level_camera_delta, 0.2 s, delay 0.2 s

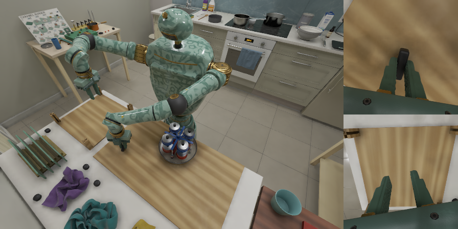R -408 535 632, 0 100 0, -39 0 -92, 32. L -260 731 438, -1 100 -1, 100 1 -8, 14. Base. Camera 773, 0 74 68, 100 0 0

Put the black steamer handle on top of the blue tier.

R500500500500500500500 L532456499501490500487 B500500500
